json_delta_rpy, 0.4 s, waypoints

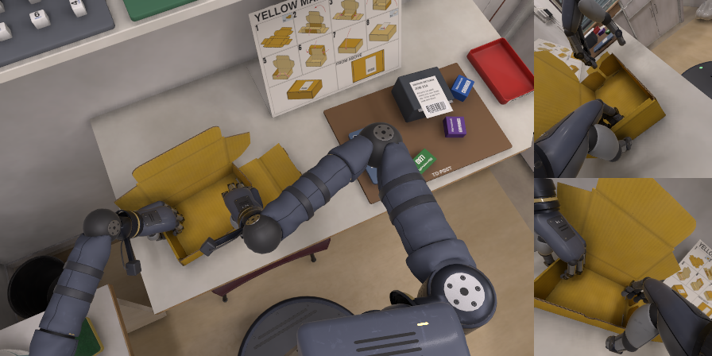R 442 9 972, 0 6 -100, 99 -14 0, 78, tips 15 1 124, 21 92 125, 4 96 125, -12 96 121, -28 97 106. L 509 174 894, 0 7 -100, 0 100 7, 14, tips 16 -36 123, 21 -65 125, 4 -65 125, -13 -63 122, -28 -63 110. Base. Camera 173 81 1945, 31 -18 -94, -49 -87 0

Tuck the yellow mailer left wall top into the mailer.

{"right": {"position": {"x": -16.7, "y": 93.5, "z": 10.5}, "rotation": {"roll": -2.2, "pitch": -2.0, "yaw": 15.7}, "grip": 0.64, "thumb": {"thumb_x": -0.1, "thumb_y": 8.4, "thumb_z": -0.1}, "index": {"index_x": 0.0, "index_y": -7.4, "index_z": 0.1}, "middle": {"middle_x": 0.0, "middle_y": -9.0, "middle_z": 0.0}, "ring": {"ring_x": 0.0, "ring_y": -9.9, "ring_z": 0.2}, "little": {"little_x": 0.6, "little_y": -9.8, "little_z": 3.4}}, "left": {"position": {"x": -0.1, "y": 1.0, "z": -0.5}, "rotation": {"roll": -0.1, "pitch": 0.0, "yaw": 0.1}, "grip": 0.00, "thumb": {"thumb_x": 1.0, "thumb_y": -17.1, "thumb_z": -6.0}, "index": {"index_x": 0.0, "index_y": 12.0, "index_z": -4.0}, "middle": {"middle_x": 0.1, "middle_y": 6.3, "middle_z": -2.1}, "ring": {"ring_x": 0.1, "ring_y": 2.5, "ring_z": -0.7}, "little": {"little_x": 0.0, "little_y": 0.5, "little_z": 0.0}}}
